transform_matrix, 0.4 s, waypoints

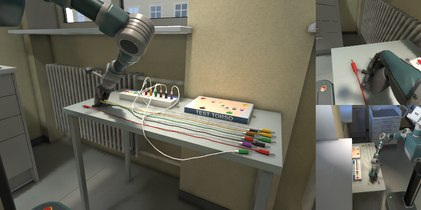R 386 -36 14, -28 25 -93, 66 75 1, 9, tips 17 29 106, 18 64 108, 7 43 74, -9 41 66, -21 39 60. Base. Camera -287 -780 338, 82 47 -32, 49 -87 1
matrix: -0.698 0.661 -0.277 0.386 0.610 0.751 0.253 -0.036 0.376 0.008 -0.927 0.014; gripper: 0.009; thumb: 0.017 0.029 0.106; index: 0.018 0.064 0.108; middle: 0.007 0.043 0.074; ring: -0.009 0.041 0.066; little: -0.021 0.039 0.060
base: 0.000 0.000 0.000

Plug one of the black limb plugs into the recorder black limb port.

matrix: -0.696 0.661 -0.282 0.386 0.612 0.751 0.248 -0.035 0.375 0.000 -0.927 -0.005; thumb: 0.017 0.030 0.106; little: -0.021 0.039 0.059
